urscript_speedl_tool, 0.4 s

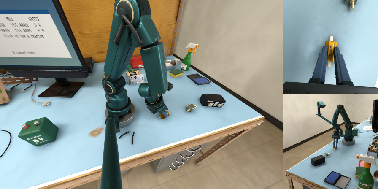R 117 395 300, 43 87 25, 51 0 -86, 15. Camera 414, 0 66 75, 100 0 0

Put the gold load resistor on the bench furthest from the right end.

speedl(in_tool([0.001, 0.001, 0.002, 0.00, 0.00, 0.00]), a=5)
rq_move(84)
